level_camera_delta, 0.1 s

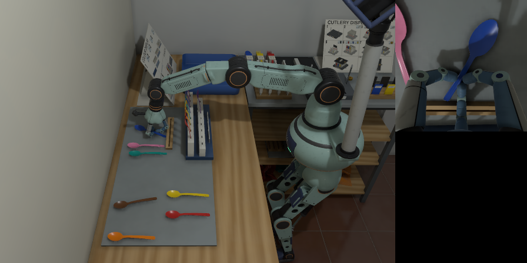R -183 1116 1296, -10 99 3, 43 1 90, 11, tips 0 -16 132, 10 6 130, -11 8 130. Base. Camera 1973, 1 65 76, 100 -2 0

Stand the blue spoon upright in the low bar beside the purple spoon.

R503500499500515500489t500504498i499498500m501497499 B500500500
